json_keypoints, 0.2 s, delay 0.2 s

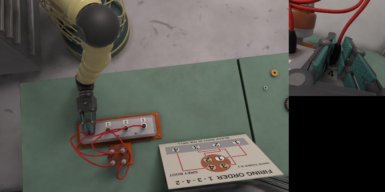R 548 -715 104, 56 -83 -1, -83 -56 1, 16. Camera 779 -642 1175, -8 16 -98, 89 45 0
{"arm": {"points": [480.3, -615.5, 105.6, 562.6, -704.7, 104.2, 532.5, -725.1, 104.5]}}

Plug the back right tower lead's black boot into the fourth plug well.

{"arm": {"points": [479.1, -615.7, 107.4, 567.6, -700.7, 106.9, 525.0, -729.5, 107.4]}}
